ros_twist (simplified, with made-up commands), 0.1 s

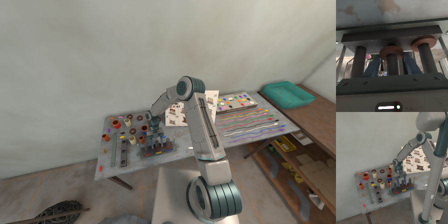R 331 266 69, -58 -20 -79, 32 -95 0, 55. Base. Head 6 49. Camera 2 158 810, 66 7 -75, 10 -99 0

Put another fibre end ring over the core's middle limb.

twist: {linear: {x: 0.000, y: 0.000, z: -0.049}, angular: {x: 0.00, y: 0.00, z: 0.00}}
gripper: {position: 0.049}
cmd_vel: {linear: {x: 0.000, y: 0.000}, angular: {z: 0.00}}
head: {pan: 0.00, tilt: 0.00}
